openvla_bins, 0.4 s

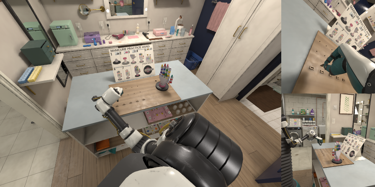R -169 37 765, 6 55 83, -17 -81 56, 0, tips 15 39 124, 17 51 125, 7 44 69, -10 41 61, -21 40 55. Base. Head -48 46. Camera 678, 2 -69 -73

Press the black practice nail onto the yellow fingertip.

182 80 115 128 150 153 0 129 128 129 128 128 128 128 128 125 128 128 126 128 129 126 128 128 128 128 128
